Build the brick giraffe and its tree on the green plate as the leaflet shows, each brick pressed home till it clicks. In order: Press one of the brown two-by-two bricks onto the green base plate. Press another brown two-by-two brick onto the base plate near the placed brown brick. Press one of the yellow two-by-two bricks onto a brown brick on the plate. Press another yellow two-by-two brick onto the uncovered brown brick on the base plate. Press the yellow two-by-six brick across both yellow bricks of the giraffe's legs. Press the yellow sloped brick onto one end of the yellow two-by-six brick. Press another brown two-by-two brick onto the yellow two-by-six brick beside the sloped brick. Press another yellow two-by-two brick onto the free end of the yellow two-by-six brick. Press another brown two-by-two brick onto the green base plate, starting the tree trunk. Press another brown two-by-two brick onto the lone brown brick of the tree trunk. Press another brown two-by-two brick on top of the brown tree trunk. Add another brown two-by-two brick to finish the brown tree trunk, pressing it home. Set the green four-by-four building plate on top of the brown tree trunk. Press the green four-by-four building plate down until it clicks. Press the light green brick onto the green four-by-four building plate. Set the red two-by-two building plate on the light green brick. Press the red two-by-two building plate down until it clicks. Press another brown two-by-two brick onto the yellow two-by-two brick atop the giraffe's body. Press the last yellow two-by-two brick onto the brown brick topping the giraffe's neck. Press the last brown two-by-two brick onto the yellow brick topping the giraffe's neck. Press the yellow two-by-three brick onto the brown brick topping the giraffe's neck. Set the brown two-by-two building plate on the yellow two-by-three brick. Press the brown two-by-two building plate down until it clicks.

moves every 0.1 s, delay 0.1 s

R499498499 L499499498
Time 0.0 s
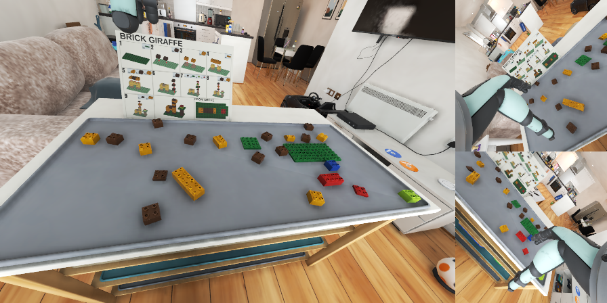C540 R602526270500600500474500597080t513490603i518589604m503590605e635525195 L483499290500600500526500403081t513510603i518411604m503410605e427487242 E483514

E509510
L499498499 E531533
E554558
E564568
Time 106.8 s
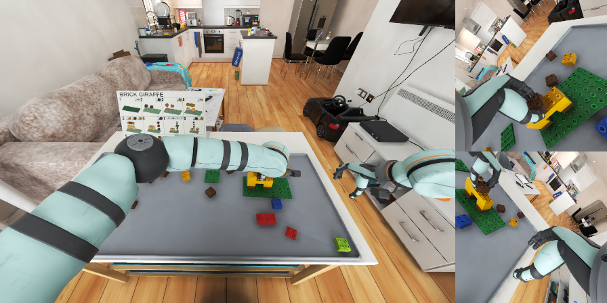C543 R590597317499600500489500599055t513506605i518573606m503574605e632529235 L532612341499600500496500400031t513481605i518439606m503438605e461548298 E500531

L499502499
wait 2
L499499499t501495499i500503499m500501500
L499500499t502483495i500511497m500505498
Lt503470489i499519494m500509497
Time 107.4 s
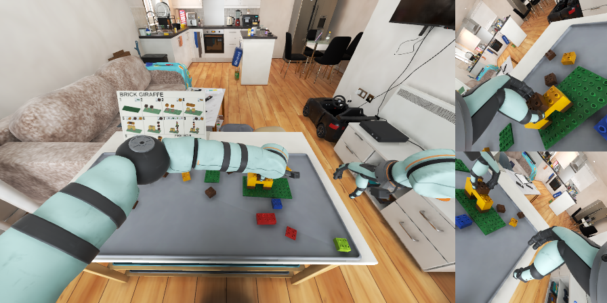C543 R590597317499600500489500599055t513506605i518573606m503574605e632529235 L532613341499600500496500400030t513481605i518440606m503438605e461549298 E500531

Lt505463482i499525490m500512496
L499499499
L499501499t505464482i500527489m501513496
L499503499
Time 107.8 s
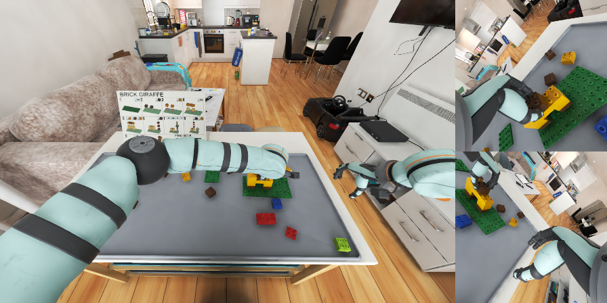C543 R590597317499600500489500599055t513506605i518573606m503574605e632529235 L532614341499600500496500400025t513478604i516440605m503440604e461550298 E500531

L498506499
L498509499
L499509499
L498509499
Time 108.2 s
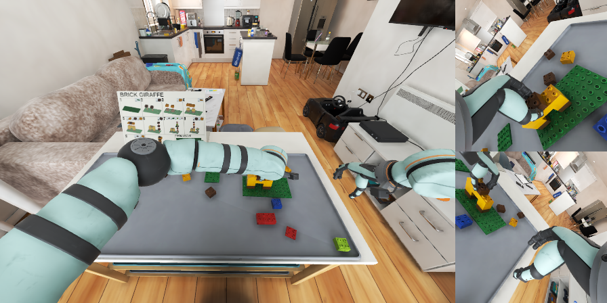C543 R590597318499600500489500599055t513506605i518573606m503574605e632529236 L532615342499600501496501400025t513478604i514441605m503440604e462551298 E500531

hold
hold
hold
hold
R495501508500499500500 L498503499t502480494i502514497m500506499
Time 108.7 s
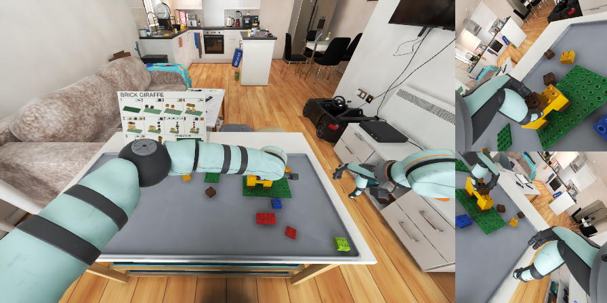C542 R590597318499600500489500599055t513506605i518573606m503574605e632530237 L532615342499600501496501400025t513478604i514441605m503440604e462551299 E500531

R491504516500497500500 L498499499t500499500i500500501m500501500
R486507525500494500500 L499499499t500501500i500499500m500499500
R482509532500492500500 L499499499t500501500i499499500m500499500
R479512538501490499500 L499498499t500501500i499498500m500498500
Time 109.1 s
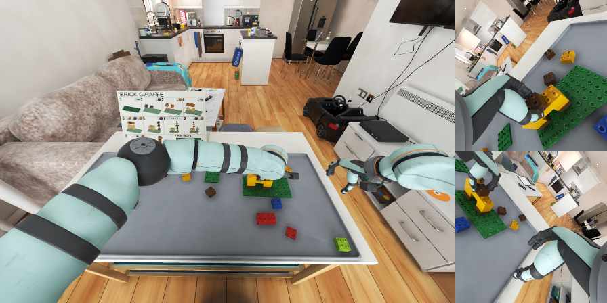C543 R586599324499600499484500599055t513506605i518573606m503574605e633537243 L532615341499600500496500400029t513480604i514439606m503439605e461551298 E500531

R477513541501488499500 L499495498t500502500i499498500m500497500
R476514542501487500500 L499489498t500510500i501491500m500491500
R476515542501487500500 L497482499t500514500i501487500m500487500e499488500
R477517540501488499500 L489475500500501500500i503491500m500491500
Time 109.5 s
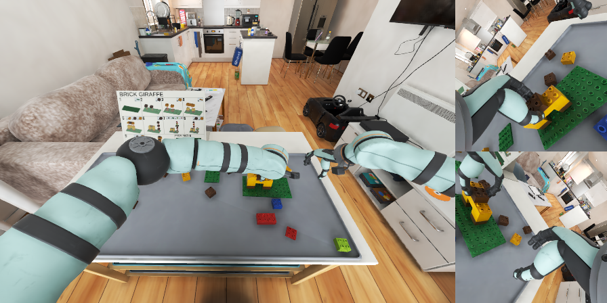C543 R577606342499600499467501594055t513506605i518573606m503574605e627553260 L532613341499600500496500400036t512483604i514436605m503435605e461549298 E500531

R479518537501490499500 L478472502500502500500t500506500m500496500
R483519529501492500500 L464479505500503500500i502500500
R489519519502495500500 L454486507500503500500
R494516509 L450493507499504500500i501500500
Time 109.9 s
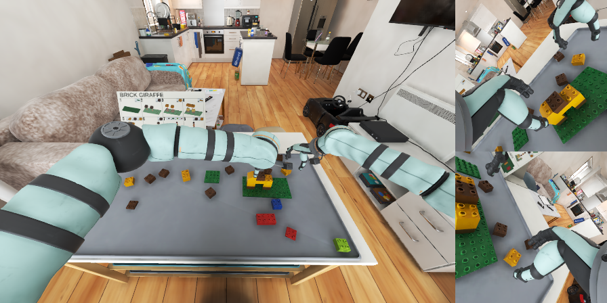C543 R568615358500600499452501588055t513506605i518573606m503574605e615564275 L523604343499600501493501400056t512495604i517427605m503426605e451542300 E500531

R498512502501499499500 L449498507499505500500
L449500507500505500500
L449500507500504500500e456500492
L449501507499505500500
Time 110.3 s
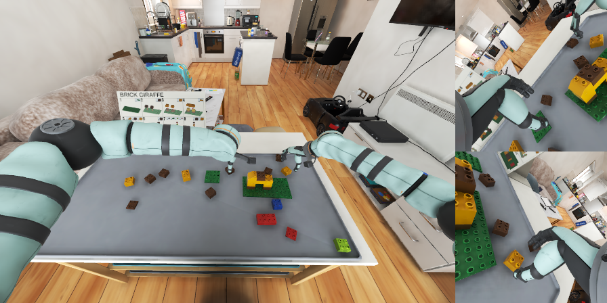C543 R567620361500600500450500587055t513506605i518573606m503574605e613567276 L501602346500600501486501401056t512495604i518427606m503426605e428541299 E500531

R499499499 L449501507499505500500
L449500507500505500500
L450501507500505500500
L450501507500505500500
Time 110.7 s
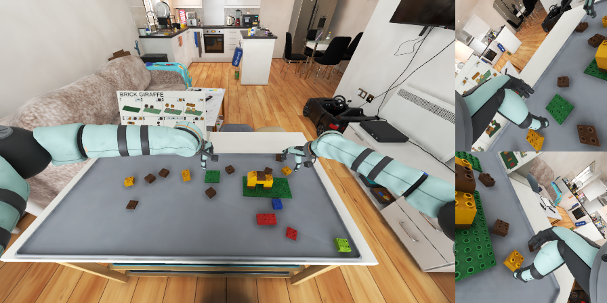C543 R567620361500600500450500587055t513506605i518573606m503574605e613567276 L479603349500600500479500402056t512495604i518427606m503426605e409541292 E500531

L450501507500505500500
L450501507500505500500
L450501507500504500500e478498482
L451501507500504500500
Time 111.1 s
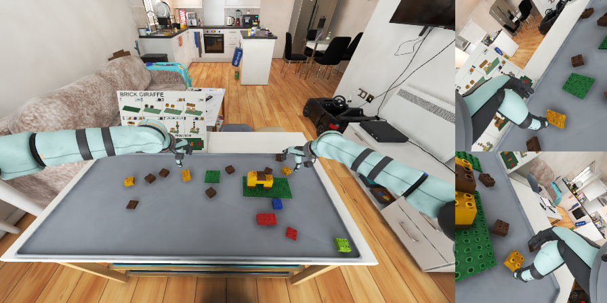C543 R567620361500600500450500587055t513506605i518573606m503574605e613567276 L457604353500600500471500404056t512495604i518427606m503426605e395542283 E500531

L454500507500504501500
L461500506500503501500
L469500504500502500500
L479500502
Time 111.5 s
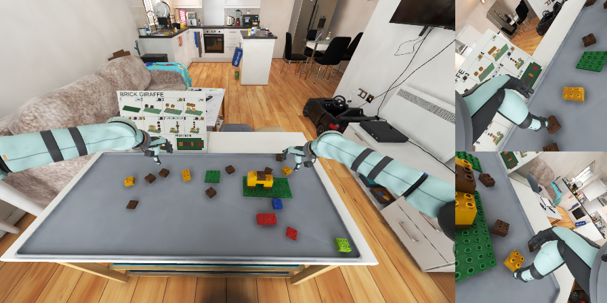C543 R567620361500600500450500587055t513506605i518573606m503574605e613567276 L437605356500600500466500406056t512495604i518427606m503426605e387541275 E500531

L486499501
L494499500
hold
hold
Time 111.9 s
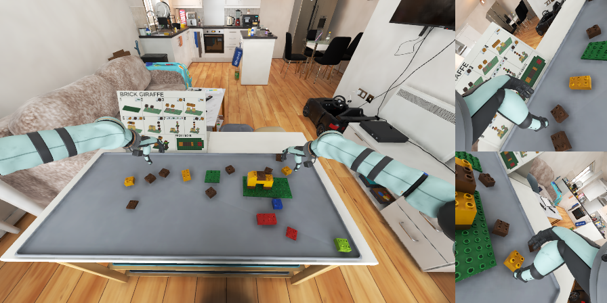C543 R567620361500600500450500587055t513506605i518573606m503574605e613567276 L430605357500600500465500406056t512495604i518427606m503426605e385542273 E500531

L500498499500501500500
hold
hold
R500498499
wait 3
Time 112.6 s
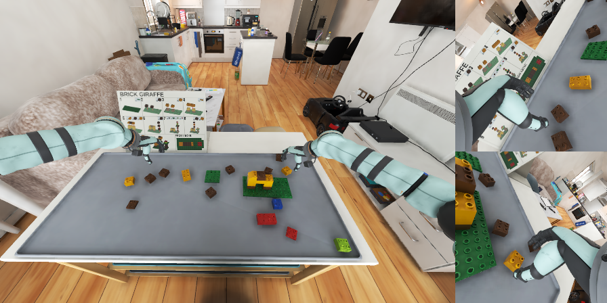C543 R567620361500600500450500587055t513506605i518573606m503574605e613567276 L430605357500600500464500407056t512495604i518427606m503426605e385542273 E500531

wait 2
R500506498t500505500i499496500m501494500
R500514498500501501500t500511500i499490500m501489500
R500518499t500511500i500489500m500488500
R500517499t500503500i500499500m500499500
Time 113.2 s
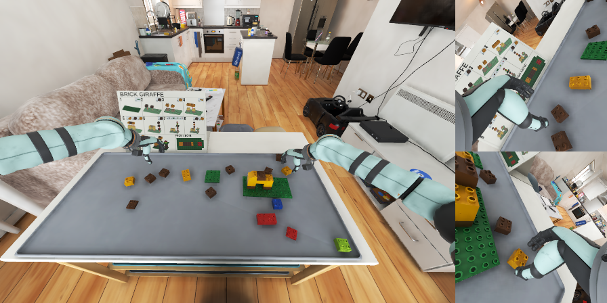C543 R567624361499600500451500587042t513512605i518567606m504566605e613569276 L430605357500600500464500407056t512495604i518427606m503426605e385542273 E500531

R500512499t501516497i500491498m500495499
R499506499t500502500i500496500m500497500
R500502499t500508498i500492498m500495499
Rt501515496i500487497m500494499
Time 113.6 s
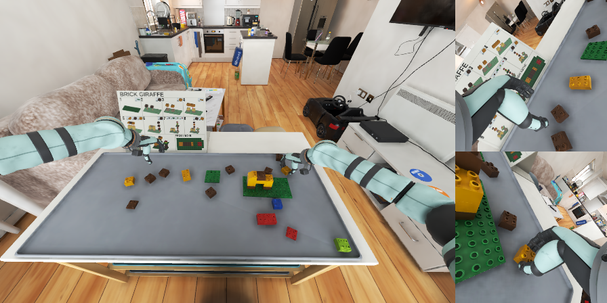C543 R567630361499600500451500587029t513519604i518561605m503562605e612572276 L430605357500600500464500407056t512495604i518427606m503426605e385542273 E500531

Rt501515496i500489498m500496499
Rt501515496m500495499
Rt501512497i499491498m500496499
Rt501510498i499492498m500497499
Rt501507499i499494499m500498500
Rt501504499i500496499
R500498498t500502500i500498500m500499500
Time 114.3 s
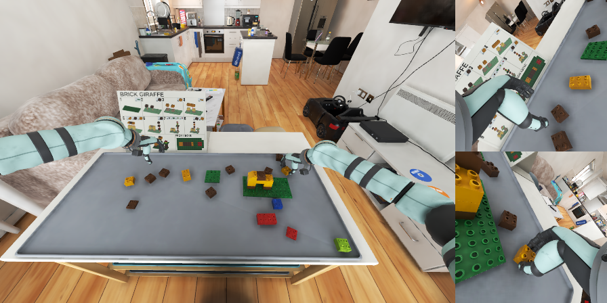C543 R567630361499600500451500587027t513520604i518559605m503560605e612573276 L430605357500600500464500407056t512495604i518427606m503426605e386542273 E500531

R500491498500501500500t500501500
R499482498500502500500t500501500i500498500m500499500
R493471494500506500500m501500500
R486465489500511500500t500501500i500499500m500501500
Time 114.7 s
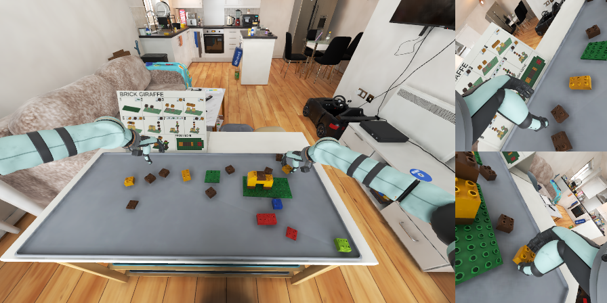C543 R567625360500600500454500589029t513518604i518560605m503560605e612571276 L430605357500600500464500407056t512495604i518427606m503426605e385542273 E500531

R480467484500514500500
R475470481500516500500m500499500
R473474480500517500500t501503500i500498500m500498500
R472477479499518500500
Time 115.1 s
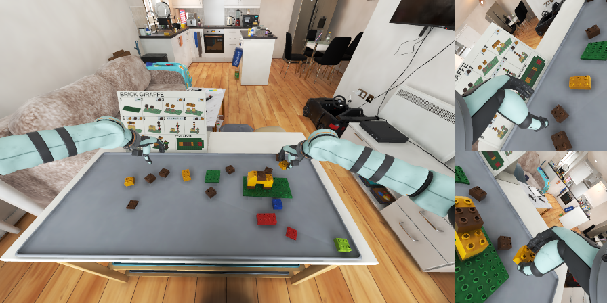C543 R557611353500600501474499597030t513518604i518560606m504561605e615564276 L430605357500600500464500407056t512495604i518427606m503426605e385542273 E500531

R471479478499518501500m500498500
R470481477500516501500t500502500
R474489480500512500500m500499500
R480499484500509500500
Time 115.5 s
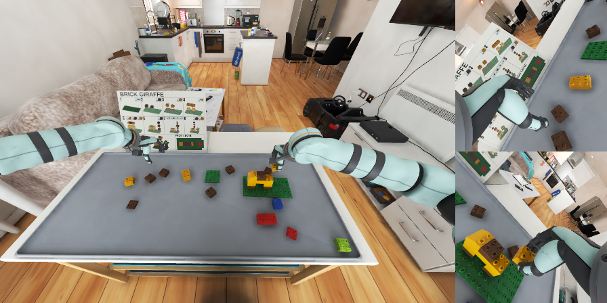C543 R545603344500600501499499600029t513518605i518559606m504560605e611560281 L430605357500600500464500407056t512495604i518427606m503426605e386542273 E500531

R489506491t500502500
R497509497
R501506499499500500500
hold
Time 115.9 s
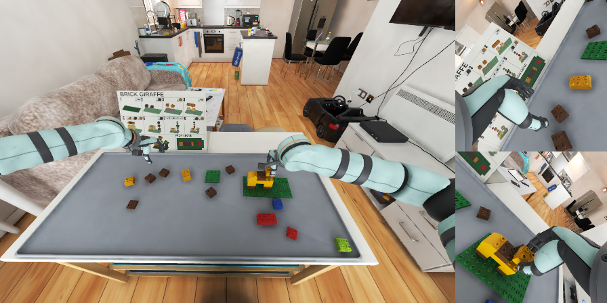C543 R541606341500600501505499600029t513517605i518559606m504560606e607562283 L430605357500600500464500407056t512495604i518427606m503426605e386542273 E500531

hold
Rt500501500
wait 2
Rt500502499
hold
Ri500499500
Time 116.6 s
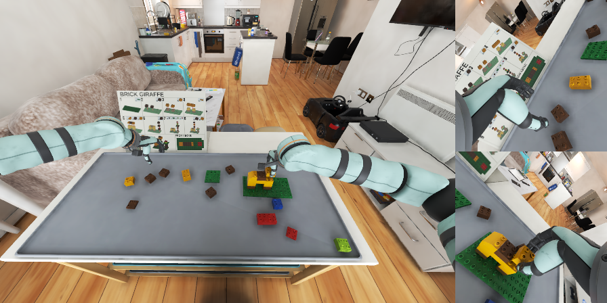C543 R541606341500600500505500600030t513517605i518559606m504560605e607562284 L430605357500600500464500407056t512495604i518427606m503426605e386542273 E500531

hold
hold
hold
hold
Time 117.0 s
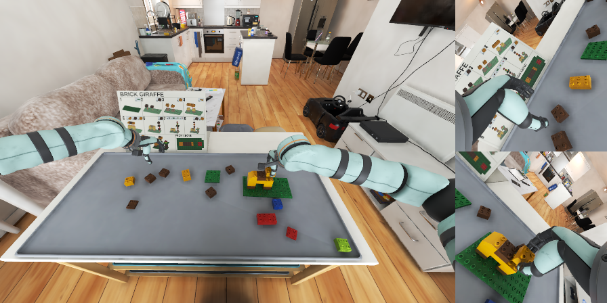C543 R541606341500600500505500600029t513517604i518559606m504560605e607562284 L430605357500600500464500407056t512495604i518427606m503426605e386542273 E500531

hold
R501500499501500500500
R502502499502500501500
R502506499e501502498
R501509498
R500508499
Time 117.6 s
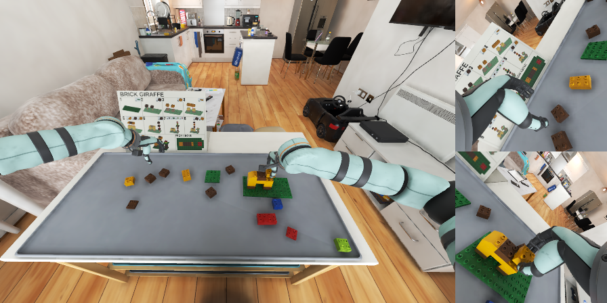C543 R541608341499600502505498600029t513517604i518559606m504560605e608563283 L430605357500600500464500407056t512495604i518427606m503426605e386542273 E500531

R500507499
R500506499
R500505499
R500502499
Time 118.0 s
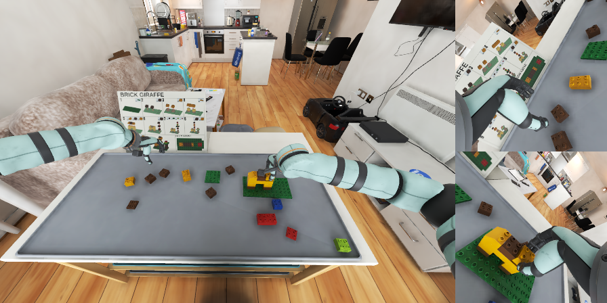C543 R541613341499600502505498600029t513517604i518559606m504560605e607565283 L430605357500600500464500407056t512495604i518427606m503426605e386542273 E500531

R500500499
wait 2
Rt500505499i500498499
R500499499t501518496i500490497m500495498
Rt503530490i499482494m500490497
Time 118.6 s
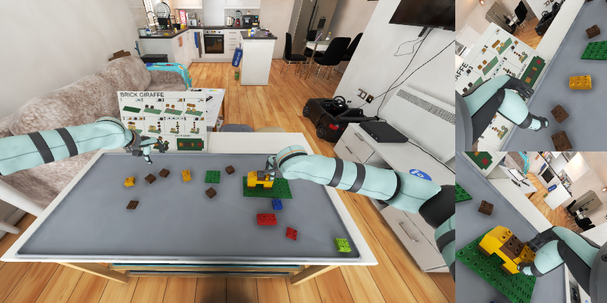C543 R541613341499600502505498600029t513518604i518559606m504560605e607566283 L430605357500600500464500407056t512495604i518427606m503426605e386542273 E500531

R500499499t504538482i499476490m500487495
R500500499i499475490
R501501499t504537483m500486495
R501503499
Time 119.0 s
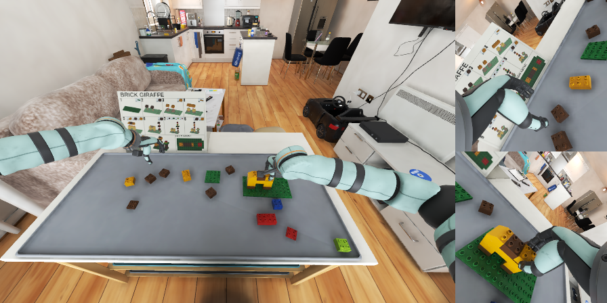C543 R541614341499600502505498600025t513521604i520558605m503559605e607566283 L430605357500600500464500407056t512495604i518427606m503426605e386542274 E500531

R500506499
R500509499
R500508499
R500508499
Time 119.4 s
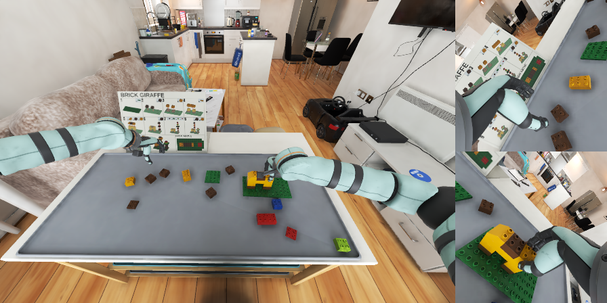C542 R541615342499600502505498600025t513521604i521558605m503559605e607567283 L430605358500600500464500407056t512495604i518427606m503426605e386543274 E500531

R500509499 L501499500
hold
hold
R501504499t502520494i497487496m500493498
R501500498t501500500i500500501m500500501
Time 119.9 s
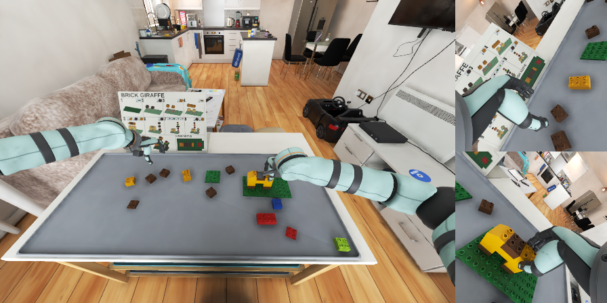C542 R541615342499600502505498600025t513520604i521558605m503559605e607567283 L430605358500600500464500407056t512495604i518427606m503426605e386543275 E500531

R500499498t500499500i500501500m500501500
Rt500499500i501501500m500501500
R501498498t500499499i501502499m500502499
R501496498t500498500i501502500m500503500
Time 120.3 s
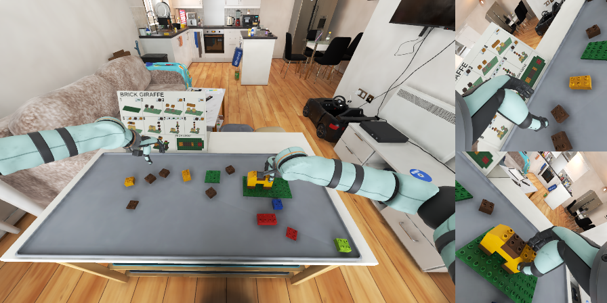C543 R541615341499600502505498600030t513518604i520560605m503561605e607566282 L430605357500600500464500407056t512495604i518427606m503426605e386542273 E500531

R500488499t500491500i500509500m500509500
R501480501t500487500i498513500m500513500
R507476511500501500500t500489500i497510500m500510500
R514477522499503500500t500494500m500505500
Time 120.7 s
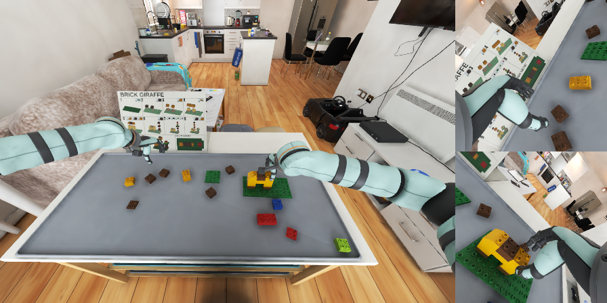C543 R541609342499600502505498600049t513509604i520570605m503571605e608564283 L430605357500600500464500407056t512495604i518427606m503426605e386542273 E500531

R520487533500505500500
R525500542500506500500
R527508545500506499500
R527512544500506499500t500501500
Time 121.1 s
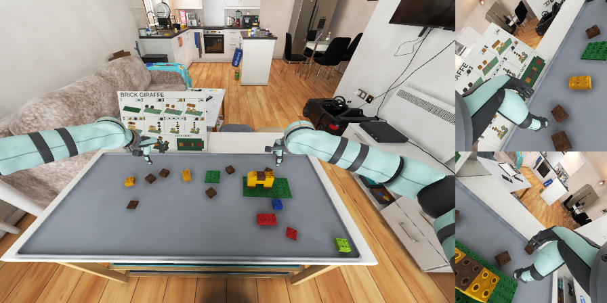C543 R551606359499600500512500599055t513505604i518573605m503573605e606561285 L430605357500600500464500407056t512495604i518427606m503426605e386542273 E500531

R526514542500506500500
R524516539501505500500
R519518531501504500500
R513519521501503499500
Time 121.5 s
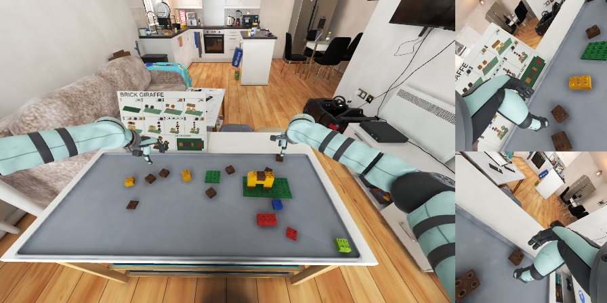C543 R561613377499600499520501598055t513506604i518573605m503573605e598564289 L430605357500600500464500407056t512495604i518427606m503426605e386542273 E500531

R507517511
R502513502
R500506498501500500500
R501501498
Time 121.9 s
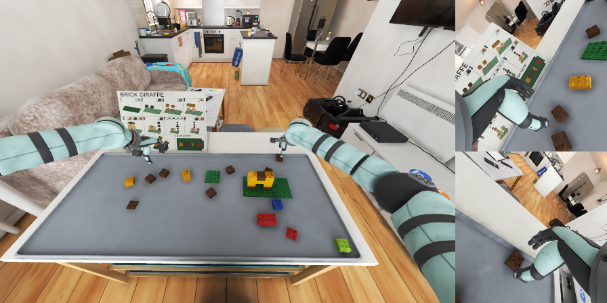C543 R564620381500600500522500597055t513506604i518573605m503573605e592567291 L430605357500600500464500407056t512495604i518427606m503426605e386542273 E500531

R501499499
hold
R500500499t500504500i500497500m501497500
R500506499t500509500i500492500m501492500
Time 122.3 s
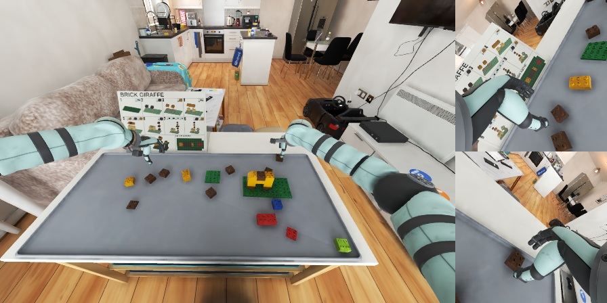C543 R564620381500600500522500597054t513506604i518573605m503573605e592568291 L430605357500600500464500407056t512495604i518427606m503426605e386542273 E500531

R501514500t500512500i500488500m500488500
R502517500t500504500i500498500m500499500
R501517499t501517497i499490498m500495499
R501512499t500502500i500496500m500496500
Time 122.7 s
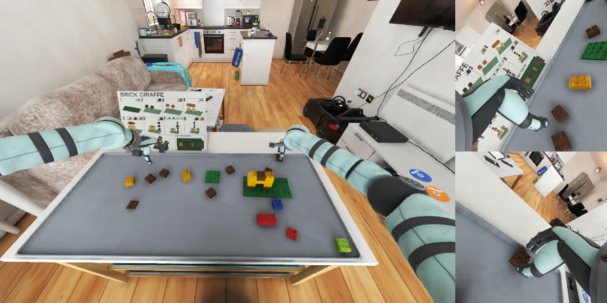C543 R564626382500600500522500597036t513515604i518564606m503564605e590570291 L430605357500600500464500407056t512495604i518427606m503426605e386542273 E500531

R500506498t500502500m500495500
R500503498t500502500i500498500m500499500
Rt501515497i499492498m500498499
Rt502523493i499487496m500495498
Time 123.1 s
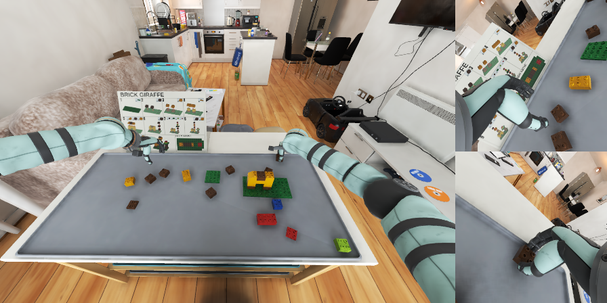C543 R564630382500600500522500597029t513519604i518560605m503562605e589572291 L430605357500600500464500407056t512495604i518427606m503426605e386542273 E500531

Rt502518495i500489497m500496499
Rt502515496m500495499
Rt501512497i500490498m500496499
Rt501509498i499492499m500497500
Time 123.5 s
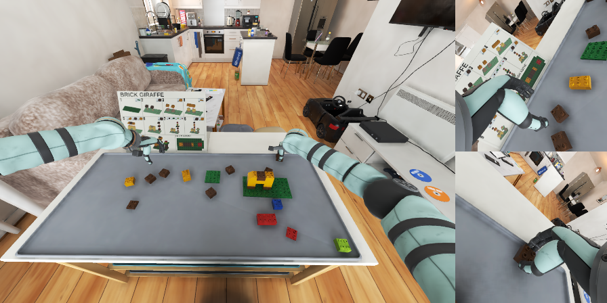C543 R564630382500600500522500597027t513521604i518560605m503561605e589572291 L430605357500600500464500407056t512495604i518427606m503426605e386542273 E500531

Rt501507499i499494499m500498500
R500497498t501504499i500495499m500499500
R500491498t501503500i500497500
R500483497500499500500t500502500e505491501
R500476487500498500500i500498500m500500499e516488497
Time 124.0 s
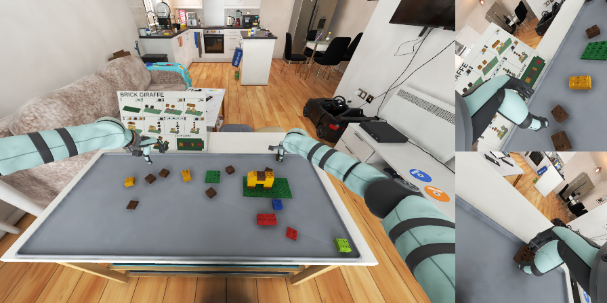C543 R564629382500600500522500597028t513520604i518560605m503562605e590572291 L430605357500600500464500407056t512495604i518427606m503426605e386542273 E500531

R499472476500497500500t500502500m500501500
R497476464500495500500i500499499
R496483455500494500500t500501500
R496489451499494500500i500499500
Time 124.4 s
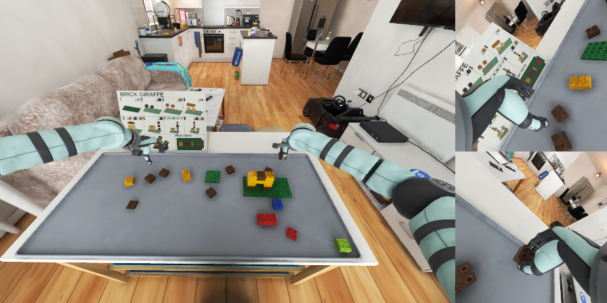C543 R563618372500600501517499598030t513519605i518561605m503562605e601567286 L430605357500600500464500407056t512495604i518427606m503426605e386542273 E500531

R496494450499494501500t500502499i500498500m500499500
R496497451499494501500t501504499i500497500
R496500455499495500500
R497506464499496500500t501505499i500496499
